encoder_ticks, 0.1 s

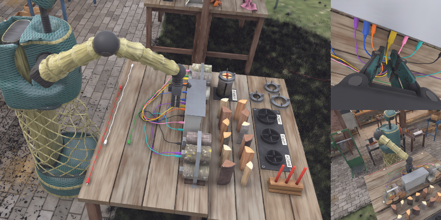R joints 133 20 25 95 -41 -52 36, 801 -193 147, -1 0 -100, -7 -100 0, 18. Torso joints 635. Base. Camera 710 -1628 1405, 2 74 -68, 100 2 5
3556,2278,2336,3123,1576,1453,2462,18,635,0,0,2048

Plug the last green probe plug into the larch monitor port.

3608,2289,2320,3179,1584,1458,2536,18,635,0,0,2048
